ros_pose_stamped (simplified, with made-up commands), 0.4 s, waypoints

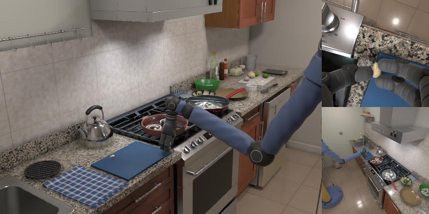R 706 -702 936, 12 -7 -99, 47 88 -1, 5, tips 0 -15 158, 15 13 160, -15 11 160. Base. Camera 868 1058 1780, -7 -94 -32, -100 8 -3
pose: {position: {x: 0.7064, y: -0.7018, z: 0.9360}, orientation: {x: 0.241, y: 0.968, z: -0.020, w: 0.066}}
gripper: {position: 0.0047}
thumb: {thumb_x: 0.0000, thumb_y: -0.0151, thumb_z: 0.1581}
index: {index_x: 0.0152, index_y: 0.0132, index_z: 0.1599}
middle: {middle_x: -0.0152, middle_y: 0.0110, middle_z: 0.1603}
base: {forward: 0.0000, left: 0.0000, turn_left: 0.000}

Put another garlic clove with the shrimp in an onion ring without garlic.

pose: {position: {x: 0.6824, y: -0.7710, z: 1.0128}, orientation: {x: 0.390, y: 0.909, z: -0.040, w: 0.145}}
gripper: {position: 0.0000}
thumb: {thumb_x: 0.0000, thumb_y: -0.0124, thumb_z: 0.1568}
index: {index_x: 0.0152, index_y: 0.0102, index_z: 0.1579}
middle: {middle_x: -0.0152, middle_y: 0.0086, middle_z: 0.1595}
